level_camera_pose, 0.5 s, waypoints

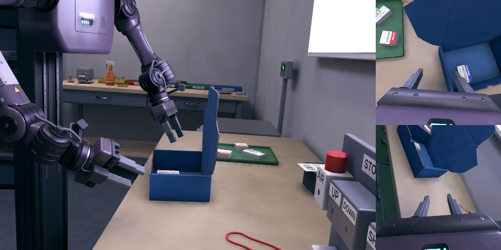R -113 298 829, 76 45 46, 61 -74 -28, 44. L -23 290 1233, 46 88 -12, -26 0 -97, 78. Base. Camera 408, 1 20 98, 100 -6 0
R472574457576545546561426472044 L494573558546588488474500403078 B500500500

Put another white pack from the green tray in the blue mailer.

R472575457 L523577585536591478447501415078
